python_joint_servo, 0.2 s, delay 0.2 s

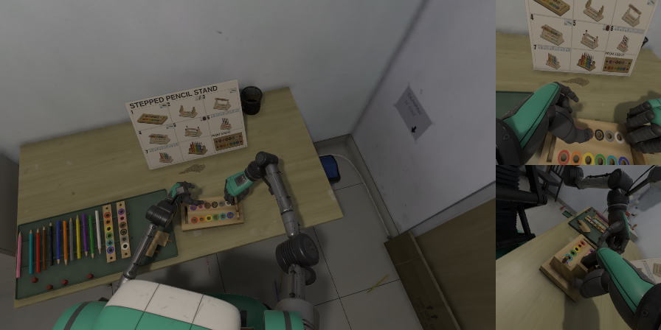R joints 61 12 -45 44 86 -96 -94, 520 -69 801, -14 8 -99, -42 90 14, 1, tips 18 39 123, 22 57 126, 7 54 125, -13 50 122, -28 51 109. L joints 13 14 -21 111 9 -68 76, 528 78 827, 21 -63 -75, -82 -53 20, 43, tips 15 -7 124, 15 -87 125, 6 -43 74, -10 -40 66, -21 -39 60. Torso joints 254. Base. Camera 116 -125 1937, 44 1 -90, 5 -100 1
right.servo_j([1.067, 0.210, -0.784, 0.765, 1.497, -1.671, -1.636])
right.gripper.move(0.001)
right.move_thumb(0.018, 0.039, 0.123)
right.move_index(0.022, 0.057, 0.126)
right.move_middle(0.007, 0.054, 0.125)
right.move_ring(-0.013, 0.050, 0.122)
right.move_little(-0.028, 0.051, 0.109)
left.servo_j([0.231, 0.249, -0.358, 1.934, 0.159, -1.191, 1.324])
left.gripper.move(0.043)
left.move_thumb(0.015, -0.007, 0.124)
left.move_index(0.015, -0.087, 0.125)
left.move_middle(0.006, -0.043, 0.074)
left.move_ring(-0.010, -0.040, 0.066)
left.move_little(-0.021, -0.039, 0.060)
torso.move(0.254)
base.move(0.000, 0.000, 0.000)

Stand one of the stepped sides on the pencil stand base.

right.servo_j([1.058, 0.220, -0.772, 0.779, 1.504, -1.671, -1.631])
right.gripper.move(0.004)
right.move_thumb(0.018, 0.037, 0.123)
right.move_index(0.022, 0.059, 0.125)
right.move_middle(0.007, 0.056, 0.125)
right.move_ring(-0.013, 0.052, 0.122)
right.move_little(-0.028, 0.054, 0.109)
left.servo_j([0.100, 0.425, -0.385, 2.183, 0.019, -1.478, 1.255])
left.gripper.move(0.044)
left.move_middle(0.007, -0.043, 0.074)
left.move_ring(-0.010, -0.040, 0.065)
left.move_little(-0.021, -0.039, 0.059)
